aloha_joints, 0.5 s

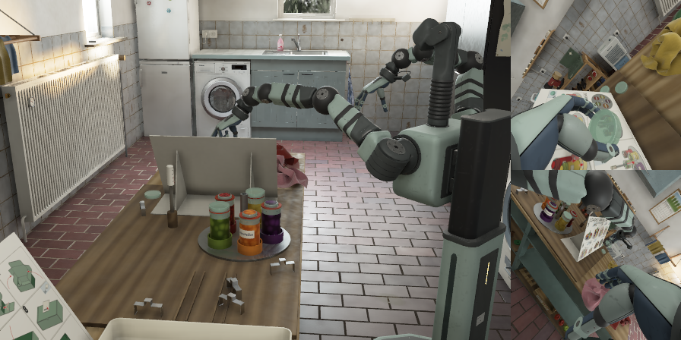R joints 155 40 81 118 58 -36 -39, 353 -59 333, 0 0 -100, 63 78 -1, 81, tips 13 -10 103, 18 89 104, 3 90 105, -11 90 102. L joints 121 -8 -40 46 -17 -54 66, 684 342 204, 0 0 -100, -53 -85 0, 54, tips 13 -5 104, 20 -72 105, 5 -71 105, -8 -36 47. Torso joints 635. Base. Camera -816 1450 720, 73 -61 -31, -64 -77 0
[2.109, -0.135, -0.694, 0.809, -0.290, -0.944, 1.150, 0.66, 0.013, -0.005, 0.104, 0.020, -0.072, 0.105, 0.005, -0.071, 0.105, -0.008, -0.036, 0.047, 2.699, 0.700, 1.417, 2.066, 1.004, -0.635, -0.682, 1.00, 0.013, -0.010, 0.103, 0.018, 0.089, 0.104, 0.003, 0.090, 0.105, -0.011, 0.090, 0.102, 0.635, 0.000, 0.000, 0.000]

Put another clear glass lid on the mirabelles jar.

[2.254, -0.027, -0.737, 0.752, -0.275, -1.150, 1.098, 0.48, 0.013, -0.017, 0.104, 0.019, -0.064, 0.105, 0.005, -0.066, 0.105, -0.008, -0.036, 0.047, 2.700, 0.700, 1.417, 2.067, 1.004, -0.635, -0.682, 1.00, 0.013, -0.010, 0.103, 0.018, 0.089, 0.104, 0.003, 0.090, 0.105, -0.011, 0.090, 0.102, 0.635, 0.000, 0.000, 0.000]
